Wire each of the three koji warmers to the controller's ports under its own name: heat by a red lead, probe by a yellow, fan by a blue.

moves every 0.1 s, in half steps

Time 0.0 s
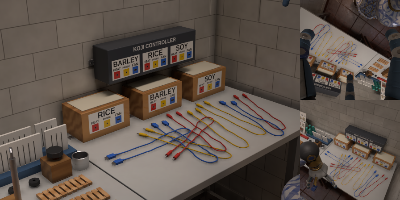C523 R609556560500600499426499433142t500418647i571541647m429541647e619528488

hold
B502498500
B508494499
B517489498
B525484497
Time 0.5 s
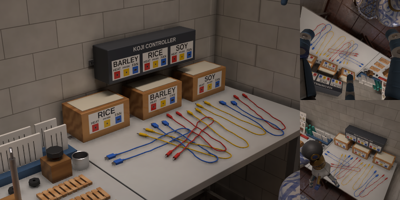C523 R608556566500600499426499433142t500418647i571541647m429541647e618528492

B532479497
B538474497
B542471496
B544470495
B545469495
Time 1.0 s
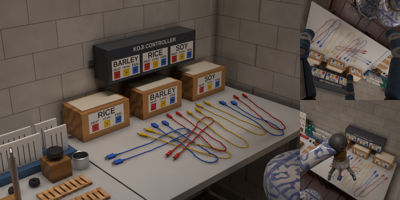C523 R606556591500600499425499434142t500418647i571541647m429541647e615528517

B546469496
B544470496
B540473496
B535477497
B528482498
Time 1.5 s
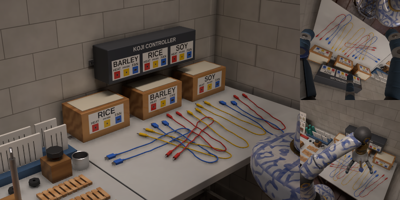C523 R604556617500600499424499435142t500418647i571541647m429541647e612528543

B520486498
B512491498
hold
hold
hold
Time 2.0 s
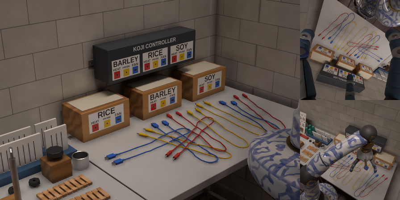C523 R604556622500600499424499436142t500418647i571541647m429541647e612528550

hold
hold
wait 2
E508509
E521524
E531536
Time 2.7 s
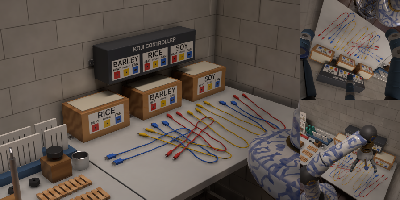C523 R604556622500600499424499436142t500418647i571541647m429541647e612528550

E528532
hold
hold
hold
hold
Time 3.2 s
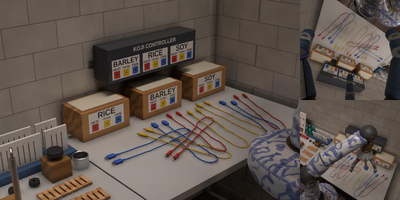C523 R604556622500600499424499436142t500418647i571541647m429541647e612528550

hold
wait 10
R499504502498512499500t500502500i499499500m501499500
R496512507496526500500t500507500i494497500m506497500
R490536520493542500500t500512500i490494500m510494500
R483562532490554501500t500511500i490495500m510495500
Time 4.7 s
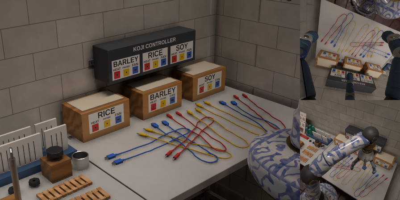C523 R603559624500600496414498450134t500425647i565538647m435538647e612529552

R477580540489558503500t500509500i491495500m509495500
R477586545489558503500t500506500i491495500m509495500
R477588545490560505500t500505500i491494500m509494500
R476588546491560506500t500505500i491494500m509495500
R478588547493558507500t500506500i491495500m509495500
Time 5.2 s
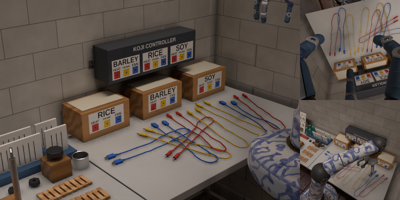C523 R596584636491599487401492508103t500437647i550529647m450529647e612532563

R479588546493558507500t500507500i491495500m509495500
R479588546493560507500t500508500i490495500m510494500
R477588545495560509500t500508499i490494497m510494497
R478588547495560511500t500508499i490494493m510494493
R478588547497560512500t500508500i490494489m510494489
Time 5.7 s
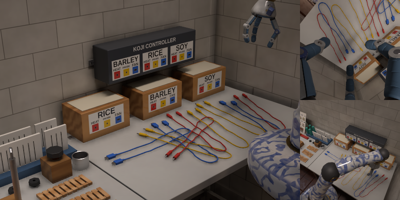C523 R590608648477597489420488559072t500449646i535520643m465520643e612536574

R479588548498560511500t500509499i489494488m511494488
R479588546500560512500t500512494i490494492m510494492
R479588546502560513500t500512490i490494496m509494496
R479588546503558511500t500512488i492495499m508495499
R480588547503560511500t500511491m505497499
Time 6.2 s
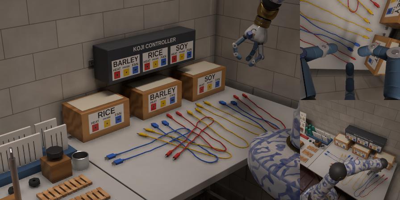C523 R584632661466594503463484592038t500467636i521512633m479512633e611541583

R480588547504560512500t500509496i495497500m505498500
R479588546507560511500t500507499i496498500m505498500
R479586546508560510500t500505500m504498500
R479586546508560510500t500504500
R479586546508558510500t500506500
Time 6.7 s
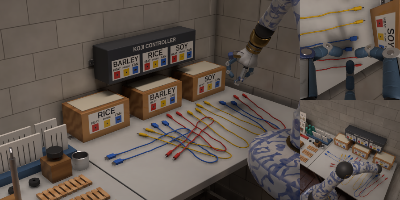C523 R578655674465590526519479596025t500477633i516510633m484509633e608548592

R479584546511558509500t500503498i497498498m503498498
R477582545512560507500t500508495i489493493m511494493
R479578546513560506500t500501500i499499500m501499500
R478570543511558505500t500505498i494497497m505497497
R481552535510546504500t500499503i506503504m494503504
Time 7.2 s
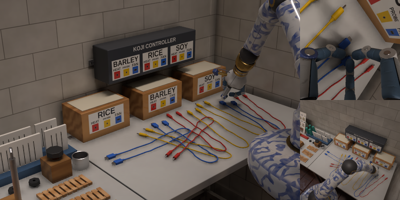C523 R574675685479586547562475574013t500482631i511506630m489506630e599560603

R487534525508532503500i504503502
R494516513506518501500m495503503
hold
R499498502501500498500
hold
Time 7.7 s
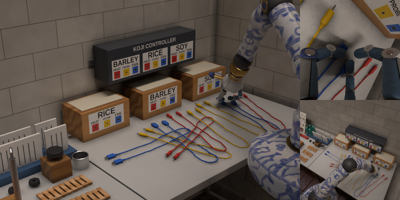C523 R573679688486584552573473563020t500482633i515509632m485509633e594564604

hold
R498500499t500498500i502501500m498501500
R496502495500506500500i503501500
R494504494500512500500m498501500
R494506491498516499500
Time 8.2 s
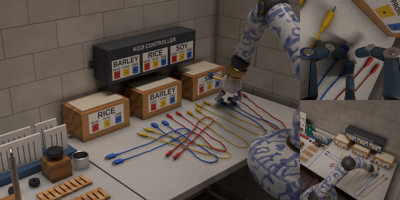C523 R572680687489584553576473559024t500480633i518510632m483510633e591565604

R494506491497516501500
R493504493499516502500
R494504494500514500500
R496506495499512497500
R496508495498508499500
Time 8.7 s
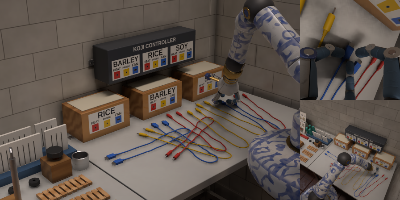C523 R571681686496585553583474549025t500480633i518510632m483510633e579567600

R498510496500504500500
R501510498
R500510500
R500508500
R500506500
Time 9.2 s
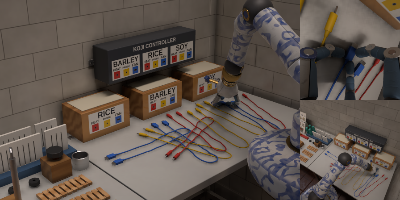C523 R570684686496585553584474548025t500480633i518510632m483510633e579568601

R500506500
R500500500t500499500m499500500
hold
hold
Rt500499500
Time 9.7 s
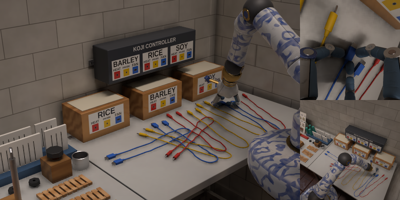C523 R571684685496585553584474548025t500480632i518510632m482510632e579568601

hold
hold
R500504496500486500500t500501500i498499500m502499500
R500506493498472499500i498499499m502499499
R500506493498464499500t500503499i495497497m504497497
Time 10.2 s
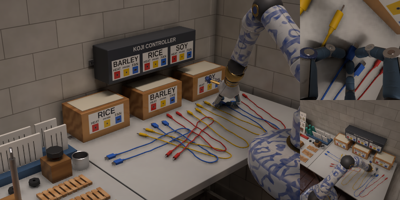C523 R570684685490585551577474559021t500482631i517509632m484509632e586567603

R495508492501460498500t500504498i494497496m506496496
R497510493503460499500t500503499m505497497
R498510496500464500500i496498499m504498499
R499508497500476500500t500500502m503498500
Rt500500501i498499500
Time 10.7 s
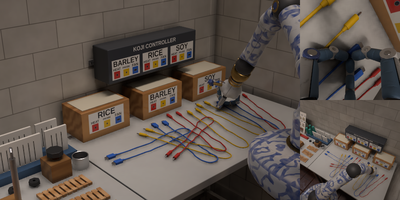C523 R569685683476585547558474577008t500488629i510506629m490506629e604567608

Rt500501502i497498500m502498500
Rt500501501m502498500
Rt500502501
Rt500502500i498499500m503497499
Rt500504499i497498499m504496498
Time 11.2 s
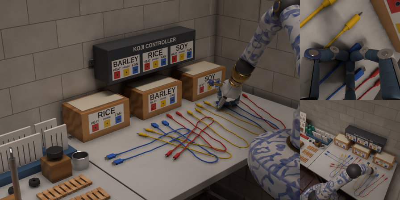C523 R569685683475585547558474578004t500489630i507504629m492506630e605567608

R501504503t500505497i495497497m506495495
R501502503501498498500t500505497m506495495
R501496503t500506497i494497497m508495494
R502490501
R502480497t500505498i496498499m507495496
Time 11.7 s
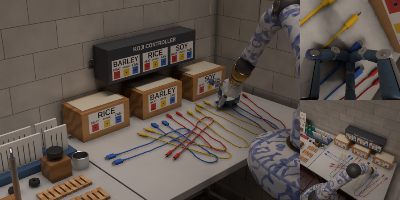C523 R569684683476585547557473578002t500490631i506503628m492506631e605567608

R504474493t500504498i497499499m506496496
R505466491t500504498
R505464491i497498499m506495496
R501476494
R501492498
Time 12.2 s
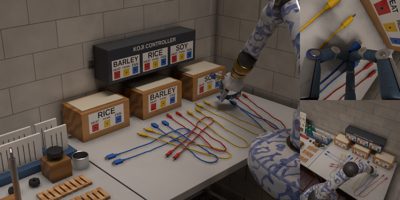C523 R570676681476585547557473578001t500490632i506503630m492505632e604561604

hold
hold
R502482508502498501500t500506497i495498497m508495494
R507462519502498504500t500507496i494497496
R525454536506494509500m508494493
R542456554512492512500m509494493
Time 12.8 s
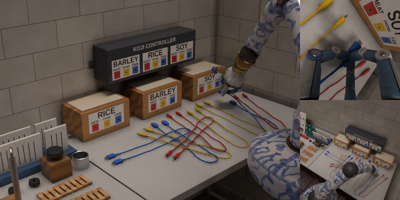C523 R571670685472583548556473579001t500491632i505503630m492506632e608559603

R561472566516488517500t500507495i493496495m510493492
R562490571517486518500
R535518573516490517500t500508495i492495494m511492491
R499540570510494511500t500509494i491495493m512492490
R479544553506496506500t500510493i490494492m513491489
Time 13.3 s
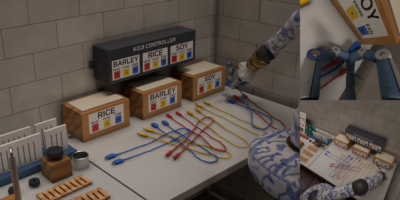C523 R581670704458573554552471580001t500491632i505503630m492506633e630574610

R476534532
R486518515
R492508505t500509495i492495494m511492491
Rt500507496i494496496m509493493
R500500500i493496495
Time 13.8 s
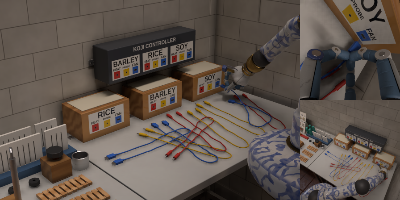C523 R577675708456572555552470580000t500491633i505503631m492506633e628581614

Rt500508495m510493492
R496498502
R493496503498500499500
R492496505497500498500
R491496506497502498500
